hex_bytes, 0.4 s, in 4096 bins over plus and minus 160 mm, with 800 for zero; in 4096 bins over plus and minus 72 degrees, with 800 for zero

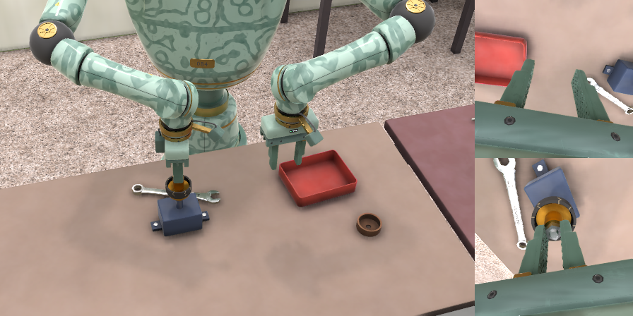R -97 1027 1004, 0 100 -1, 8 -1 -100, 16. L 136 988 1013, 0 100 -1, -96 0 -29, 46. Base. Camera 1192, 2 70 72, 100 -3 0

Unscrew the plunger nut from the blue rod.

8027F27FE80980B2CFFFF80080080080080080094E800800800
